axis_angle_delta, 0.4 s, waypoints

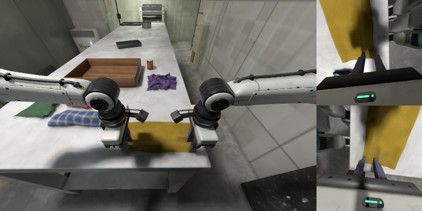R 342 -132 15, 0 0 -100, 100 0 0, 30. L 342 122 16, 0 -1 -100, -100 -1 0, 30. Base. Head 0 45. Camera 151 0 428, 71 0 -71, 0 -100 0

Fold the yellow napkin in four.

right position: -0.5 0.0 -0.3; gripper: 3.6
left position: -0.5 0.0 -0.3; gripper: 3.6
head: -0.1 0.0
